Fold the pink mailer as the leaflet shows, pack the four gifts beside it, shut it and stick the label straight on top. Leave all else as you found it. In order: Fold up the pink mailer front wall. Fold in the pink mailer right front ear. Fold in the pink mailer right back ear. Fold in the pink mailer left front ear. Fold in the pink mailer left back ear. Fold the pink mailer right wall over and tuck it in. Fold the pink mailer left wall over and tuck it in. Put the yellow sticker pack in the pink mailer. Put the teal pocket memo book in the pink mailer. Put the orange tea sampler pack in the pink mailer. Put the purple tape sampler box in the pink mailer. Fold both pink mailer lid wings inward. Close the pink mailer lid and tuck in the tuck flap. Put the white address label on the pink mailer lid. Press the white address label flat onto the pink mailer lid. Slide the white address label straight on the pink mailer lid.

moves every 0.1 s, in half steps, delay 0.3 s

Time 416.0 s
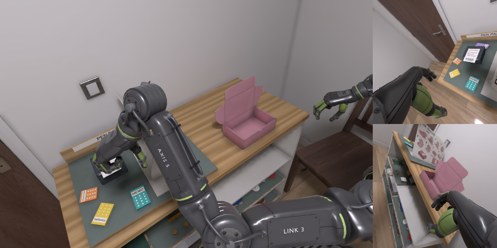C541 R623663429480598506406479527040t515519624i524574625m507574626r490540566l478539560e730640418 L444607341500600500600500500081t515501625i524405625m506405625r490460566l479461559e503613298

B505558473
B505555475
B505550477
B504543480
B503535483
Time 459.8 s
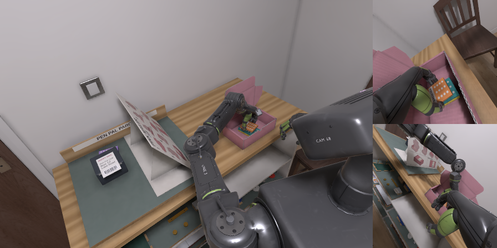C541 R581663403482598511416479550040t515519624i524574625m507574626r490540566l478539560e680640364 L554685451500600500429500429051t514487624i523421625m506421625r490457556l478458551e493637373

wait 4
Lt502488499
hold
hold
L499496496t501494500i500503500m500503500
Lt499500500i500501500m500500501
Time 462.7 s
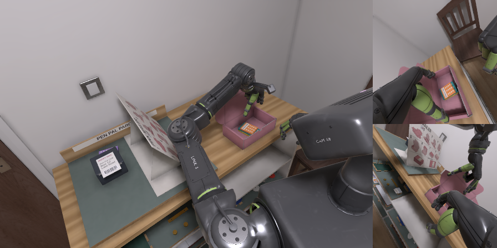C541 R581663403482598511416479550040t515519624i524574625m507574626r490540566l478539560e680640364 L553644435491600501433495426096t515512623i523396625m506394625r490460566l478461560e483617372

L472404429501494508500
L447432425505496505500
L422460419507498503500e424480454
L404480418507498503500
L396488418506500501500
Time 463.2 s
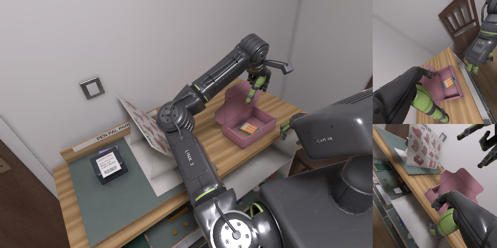C541 R581663403482598511416479550040t515519624i524574625m507574626r490540566l478539560e680640364 L547616417481598503437490423096t515512623i523396625m506394625r490460566l478461560e479597367

L393492416508500501500
L393494416508498501500
L393494416508498501500
L391496416506500501500e419528389
L390500419506500499500
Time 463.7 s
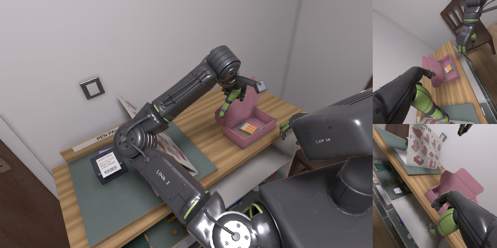C541 R581663403482598511416479550040t515519624i524574625m507574626r490540566l478539560e680640364 L521612395480597511438496421096t515512623i523396625m506394625r490460566l478461560e454598350

L390502420504500499500
L389508425
L387514429
L385516429498502498500
L387516429
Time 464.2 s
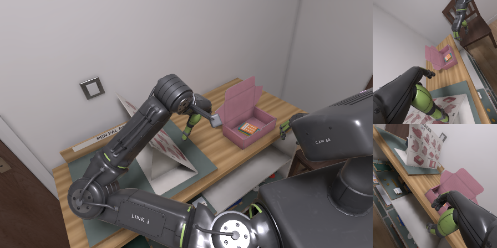C541 R581663403482598511416479550040t515519624i524574625m507574626r490540566l478539560e680640363 L491612374479596517439501421096t515512623i523396625m506394625r490460566l478461560e433607319

L388514431498502500500
L388516431
L388516433498502500500e528514396
L391518437498500498500e528512423
L390530449495500497500e523510444
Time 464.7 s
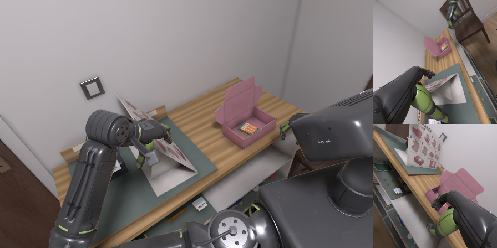C541 R581663403482598511416479550040t515519624i524574625m507574626r490540566l478539560e680640364 L459616355481597516438501422096t515512623i523396625m506394625r490460566l478461560e431617280

L389544463493498495500e515504467
L390558485491496491500
L393568503490494489500
L395576513490494487500
L395578515488492488500
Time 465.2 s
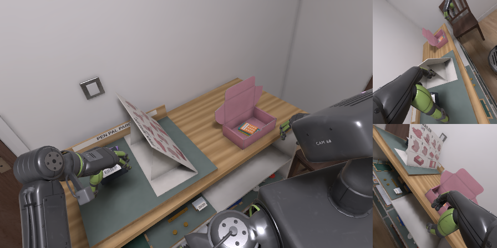C541 R581663402482598512416479550040t515519624i524574625m507574626r490540566l478539560e680640364 L429625341485598513439501421096t515512623i523396625m506394625r490460566l478461560e437619260

L395578515488492488500
L403574514490494487500
L441546510493496493500
hold
hold
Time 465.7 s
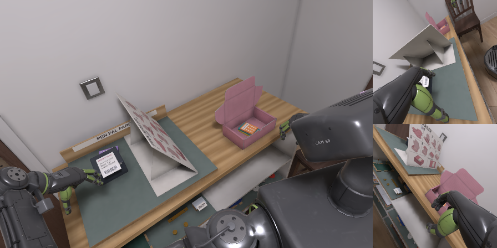C541 R581663402482598511416479550040t515519624i524574625m507574626r490540566l478539560e680640364 L400647343498600503444501417096t515512623i523396625m506394625r490460566l478461560e433618270

hold
hold
hold
L501500504
L503498506
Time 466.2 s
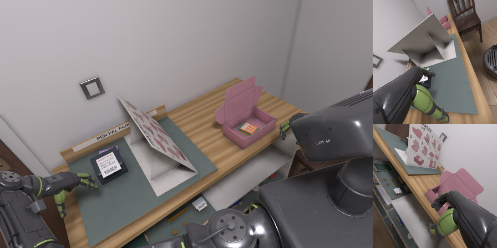C541 R581663403482598511416479550040t515519624i524574625m507574626r490540566l478539560e680640363 L395650344500600500445500417096t515512623i523396625m506394625r490460566l478461560e431619277

hold
hold
hold
hold
hold
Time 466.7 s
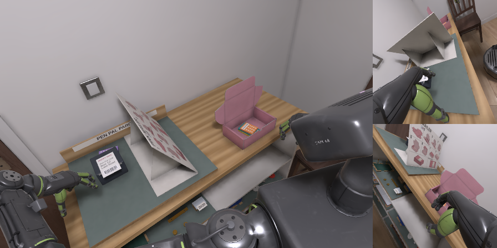C541 R581663403482598511416479550040t515519624i524574625m507574626r490540566l478539560e680640364 L395651345500600500445500417096t515512623i523396625m506394625r490460566l478461560e431619277

B499503497
B496510488
B492519475
B489528463
B486537452
B483544443
B482550435
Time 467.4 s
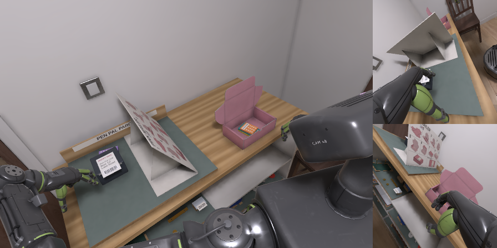C541 R582663400482598512418479553040t515519624i524574625m507574626r490540566l478539560e679640357 L394650349500600500442500419096t515512623i523396625m506394625r490460566l478461560e427619280

B481555429
B480558426
B479559424
B479559424
B480557427
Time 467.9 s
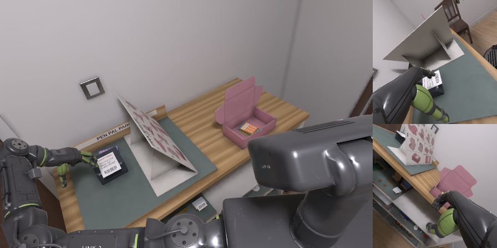C541 R580663379486598516432479570040t515519624i524574625m507574626r490540566l478539560e666640316 L386650372500600500425500434096t515512623i523396625m506394625r490460566l478461560e403619297

B481553431
B483548438
B485541446
B488534456
B490525467
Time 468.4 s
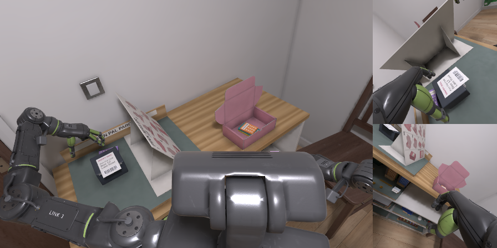C541 R572663355491598519454479586040t515519624i524574625m507574626r490540566l478539560e637640270 L383651402500600500410500457096t515512623i523396625m506394625r490460566l478461560e380619326

B493516479
B497507491
hold
hold
hold
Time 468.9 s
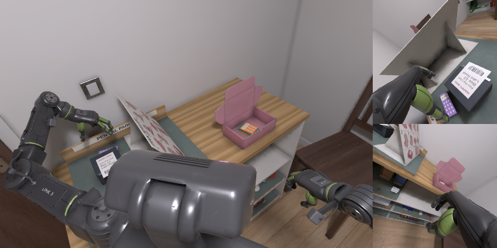C541 R565663344494598520467479592040t515519624i524574625m507574626r490540566l478539560e617640249 L386651418500600500404500471096t515512623i523396625m506394625r490460566l478461560e371619344

hold
hold
hold
hold
hold
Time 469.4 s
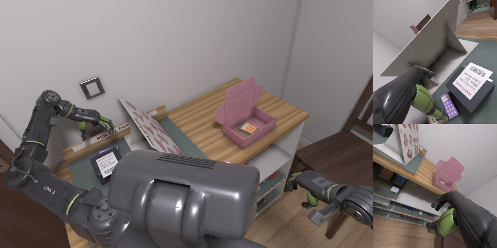C541 R566663343494598520468479592040t515519624i524574625m507574626r490540566l478539560e616640250 L387650419500600500404500472096t515512623i523396625m506394625r490460566l478461560e371619344

hold
hold
hold
hold
hold
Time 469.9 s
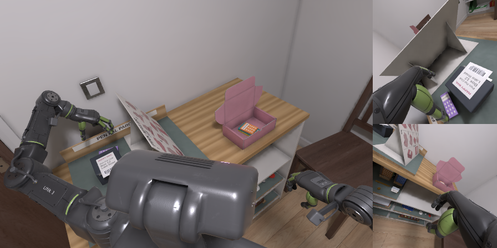C541 R565663343494598520468479592040t515519624i524574625m507574626r490540566l478539560e616640249 L386650419500600500404500472096t515512623i523396625m506394625r490460566l478461560e370619344

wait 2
L500502502
L494526515
L488554528
L487568532
L488568528
L491570520500502502500
L494566511
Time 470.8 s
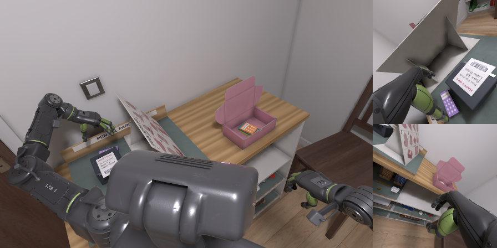C541 R565663343494598520468479592040t515519624i524574625m507574626r490540566l478539560e616640250 L385657422500600500404500472096t515512623i523396625m506394625r490460566l478461560e372619347

L497540505
hold
hold
hold
hold
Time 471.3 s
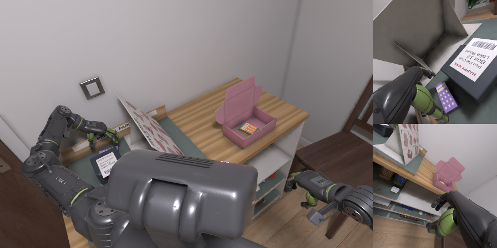C541 R565663344494598520468479592040t515519624i524574625m507574626r490540566l478539560e616640249 L383674428500600500404500473096t515512623i523396625m506394625r490460566l478461560e376622353

hold
L501496496
hold
hold
hold
hold
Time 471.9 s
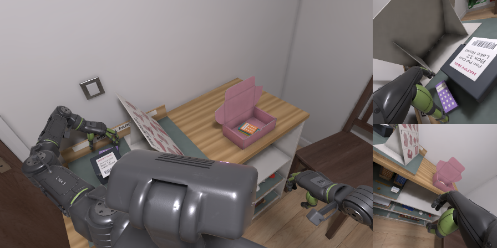C541 R565663344494598520468479592040t515519624i524574625m507574626r490540566l478539560e616640249 L383674428500600500404500473096t515512623i523396625m506394625r490460566l478461560e375622353

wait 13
L503518493500496500500
L507536491500492500500
L505542493
L501536496
L502522498
hold
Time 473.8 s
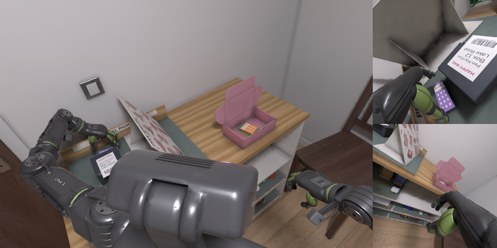C541 R565663343494598520468479592040t515519624i524574625m507574626r490540566l478539560e616640250 L383679427500600499405500470096t515512623i523396625m506394625r490460566l478461560e374622351

hold
hold
hold
hold
hold
hold
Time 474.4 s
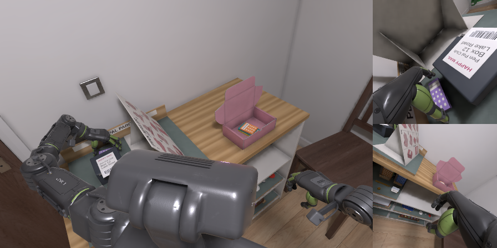C541 R565663343494598520468479592040t515519624i524574625m507574626r490540566l478539560e616640249 L383684426500600500405500469096t515512623i523396625m506394625r490460566l478461560e374623351

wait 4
L502508498
L500520498
L500522500
L502518500
L502510498
L501506496500500502500
L502504498m500500501
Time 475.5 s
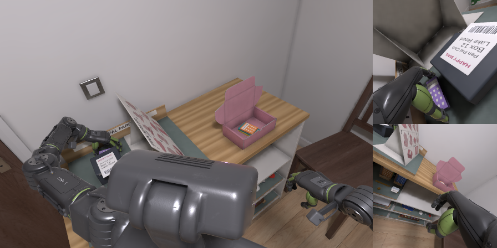C541 R565663343494598520468479592040t515519624i524574625m507574626r490540566l478539560e616640250 L383688426500600500405500469096t515512623i523396625m506394625r490460566l478461560e375624352

hold
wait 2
L502502498t500490502i500506501m500507501
L502500498t500484501i500512500m500513500
Li500510500
Lt500501500i500496499m500512500
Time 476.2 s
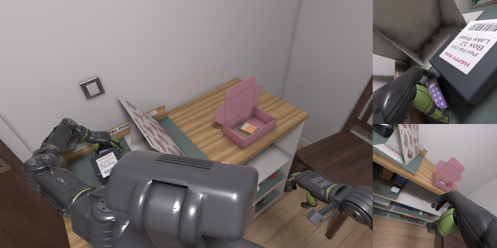C541 R565663343494598520468479592040t515519624i524574625m507574626r490540566l478539560e616640250 L383688426501600501405501469096t515512623i523396625m506394625r490460566l478461560e375624352

L498500498t500497501i500499501m500500501
Lt500492502i500503502m500502501r500500498l500499498
Lt500484502i500506502m500503501r500500497l501500497
Lt500486502m500505501l501499497
Lt500488501r500500497l501499497
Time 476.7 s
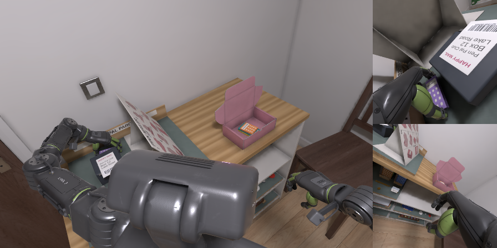C541 R565663343494598520468479592040t515519624i524574625m507574626r490540566l478539560e616640250 L384688426501600500405501469092t515506624i524398625m506401625r490460566l478461560e375624352

Li499507501r500500497
Lt501489501l500500498
Lr500500497l500500498
hold
L502498498i500504501m500506500r500499497l500499498
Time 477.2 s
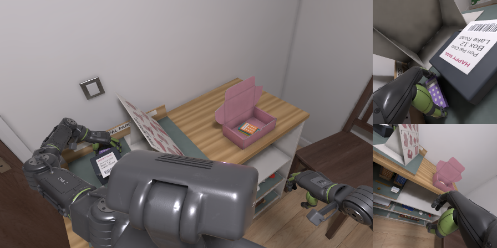C541 R565663343494598520468479592040t515519624i524574625m507574626r490540566l478539560e616640250 L383688426501600500405501469088t515502625i524398626m506400625r490460562l479460556e375624352

L502496498
L502494498
L502492498r500499499l500499498
L502490500
L502488500
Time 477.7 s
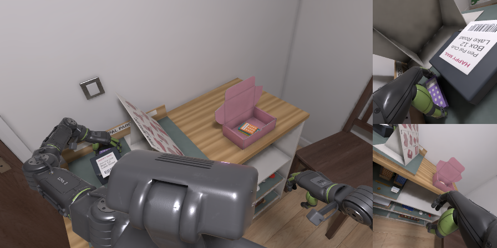C541 R565663343494598520468479592040t515519624i524574625m507574626r490540566l478539560e616640250 L383688426500600500405500469088t515502625i524400625m506400625r490459558l478459552e375624352

L502486498r499499499
L502480498
L502464498
L502446498
L502426498
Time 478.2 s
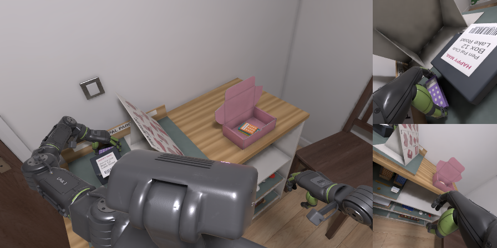C541 R565663343494598520468479592040t515519624i524574625m507574626r490540566l478539560e616640249 L383686426500600500405500469088t515502625i524400625m506400625r490458557l478458551e375623351

L502410498
L502402498
L502408498
L502442498
L502480500
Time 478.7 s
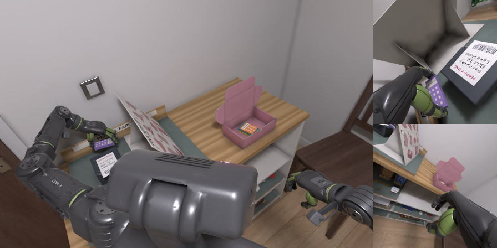C541 R565663343494598520468479592040t515519624i524574625m507574626r490540566l478539560e616640249 L383673426500600500405500469088t515502625i524400625m506400625r490457556l478458551e373621350

L502496500
hold
hold
B501497503
B502491510
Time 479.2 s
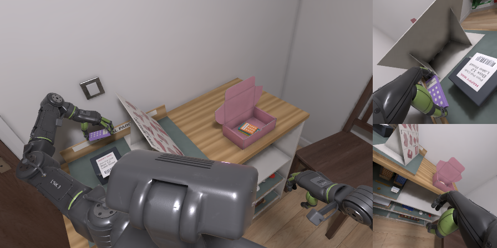C541 R565663343494598520468479592040t515519624i524574625m507574626r490540566l478539560e616640250 L383657426500600500405500469088t515502625i524400625m506400625r490457556l478458551e374620351

B504483517
Lt499489501m499506501 B506477523
L508494497500500500500 B508471529
B509465536
B511459542
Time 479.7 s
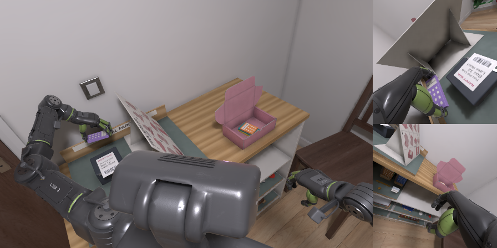C541 R566663345494598520465479591040t515519624i524574625m507574626r490540566l478539560e621640252 L382658423500600500406500467088t515502625i524400625m506400625r490457556l478458551e376620347

B513454547
B515450552
B516446557
B517441561
B518438564
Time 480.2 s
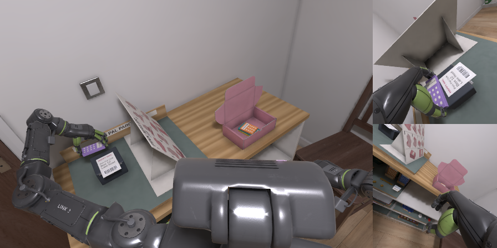C541 R577663352491598519453479586040t515519624i524574625m507574626r490540566l478539560e643640268 L383657403500600500411500454087t515502625i523399625m506400625r490457556l478458551e387620327

B519436567
B520434569
B521432571
B521431571
B521431571
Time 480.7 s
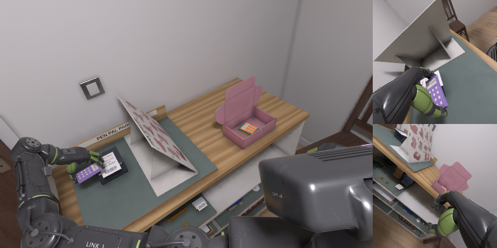C541 R590663368486598516434479572040t515519624i524574625m507574626r490540566l478539560e674640302 L390657371500600500425500434087t515502625i523399625m506400625r490457556l478458551e412620299

B521432571
B521434570
B520435568
B519437566
B518440563
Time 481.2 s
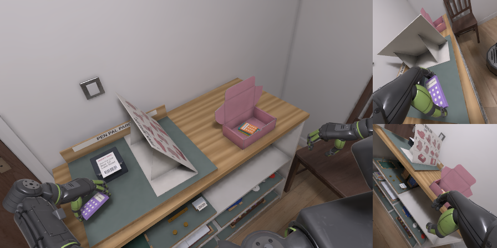C541 R601663389482598512417479552040t515519624i524574625m507574626r490540566l478539560e699640348 L407657339500600500445500416087t515502625i523399625m506400625r490457556l478458551e448620275

B517443559
B515447554
B513452550
B512457545
B511462539
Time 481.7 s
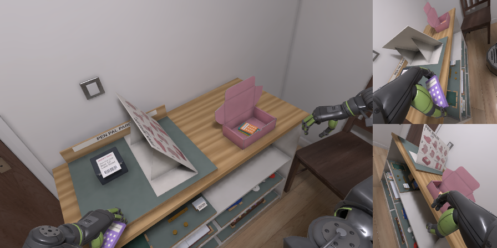C541 R605663410480598507407479530040t515519624i524574625m507574626r490540566l478539560e710640395 L430657314500600500468500405087t515502625i523399625m506400625r490457556l478458551e484620262

B509468533
B507474527
B505480521
L499500496t500490501i500506501 B503487514
B501494506
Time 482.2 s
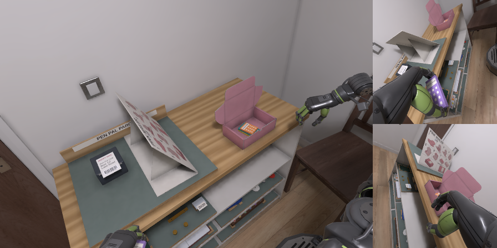C541 R605663425479598504403479514040t515519624i524574625m507574626r490540566l478539560e711640427 L448657301500600500484500401087t515502625i523399625m506400625r490457556l478458551e510620258

hold
hold
hold
hold
hold
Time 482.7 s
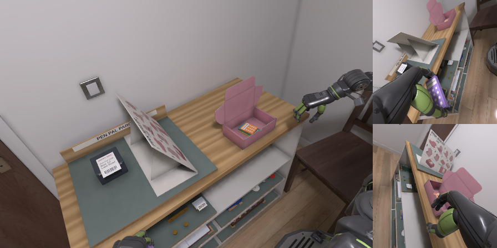C541 R604663429479598503403479510040t515519624i524574625m507574626r490540566l478539560e711640435 L453657298500600500488500401087t515503624i523400625m506401626r490457556l478458551e517620258

L532498548498504500500
L559500592496510501500
L571502612496512499500
L571502612496512499500
L571504612496512499500
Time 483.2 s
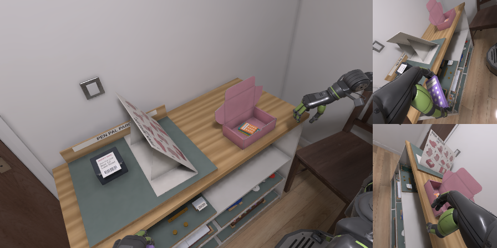C541 R604663428479598503403479510040t515519624i524574625m507574626r490540566l478539560e711640435 L455658301500600499487499401087t515503624i523400625m506401626r490457556l478458551e518620257

L570504610496512499500
L570502610498512498500
L570502608500512498500
L572502606500512498500
L572502608500514500500e471508559
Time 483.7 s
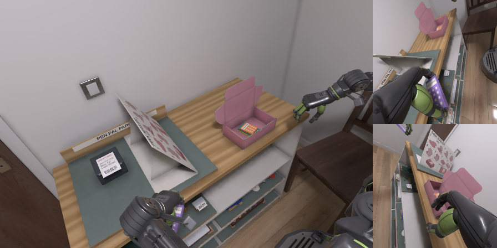C541 R604663429479598503403479510040t515519624i524574625m507574626r490540566l478539560e710640435 L474659331501600494475494403087t515503624i523400625m506401626r490457556l478458551e516621259

L572502608500514500500e472506567
L574502606502514498500e474506575
L573504604502514498500
L571504604502514498500
L571506604502514498500
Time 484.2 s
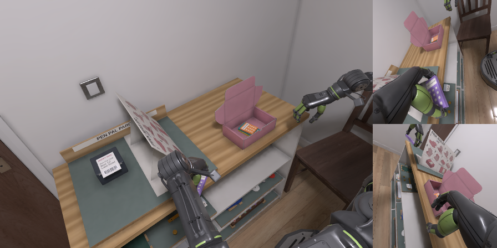C541 R604663429479598503403479510040t515519624i524574625m507574626r490540566l478539560e710640435 L492660358501600493465493407087t515503624i523400625m506401626r490457556l478458551e509624275

L571508604502514500500
L573510604504514499500
L573510604504514499500e507504604
L573510604504514499500
L571508604504514501500
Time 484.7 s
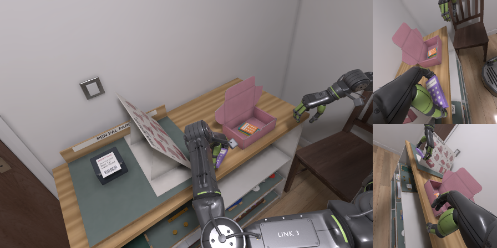C541 R604663429479598503403479510040t515519624i524574625m507574626r490540566l478539560e710640435 L513662390502600493451495413087t515503624i523400625m506401626r490457556l478458551e504627300

L571512602504514501500
L571512602504514501500
L571514602506512501500e549498604
L569514602506512501500
L569512602507514503500t501489502i500505502m500505500
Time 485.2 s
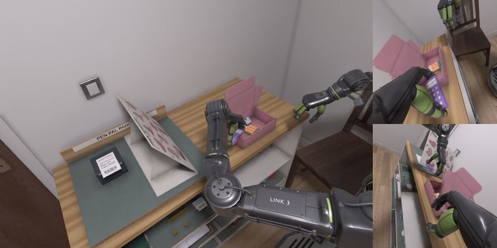C541 R604663429479598503403479510040t515519624i524574625m507574626r490540566l478539560e711640435 L533666419501600495440497420087t515503624i523400625m506401626r490457556l478458551e510629330

L566512595507512503500
L539506556504506501500
hold
L495496495
L495498493502500500500
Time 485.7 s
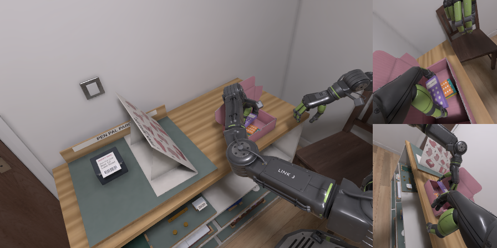C541 R604663429479598503403479510040t515519624i524574625m507574626r490540566l478539560e711641435 L553670447500600499430499428088t515503625i524399626m506401625r490457556l478458551e528629358

hold
L500502500
L505524505
L505548507500502500500
L503552504
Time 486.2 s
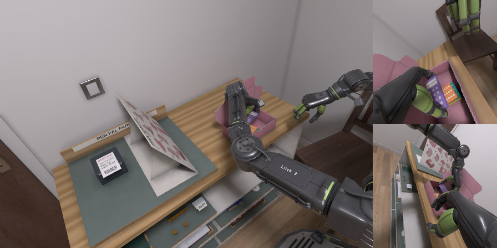C541 R604663429479598503403479510040t515519624i524574625m507574626r490540566l478539560e710641435 L554670449500600500430500429088t515503625i524399626m506401625r490457556l478458551e530629360

L502544500
L500532498
L499522496
hold
hold
